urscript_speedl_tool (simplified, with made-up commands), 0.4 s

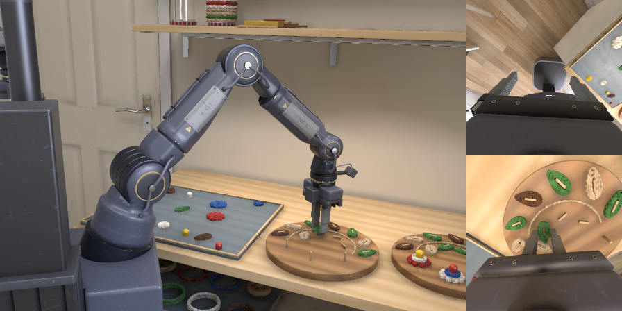R 242 530 1146, 0 100 0, 46 0 -89, 26. L -592 291 1271, 0 100 0, 97 0 23, 110. Base. Camera 582, 0 28 96, 100 -2 0

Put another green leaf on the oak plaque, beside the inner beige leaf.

right: speedl(in_tool([-0.001, -0.001, 0.013, 0.00, 0.00, 0.00]), a=5)
right: rq_move(208)
left: speedl(in_tool([0.000, 0.000, 0.000, 0.00, 0.00, 0.00]), a=5)
left: rq_move(0)
set_base([0.000, 0.000, 0.000])
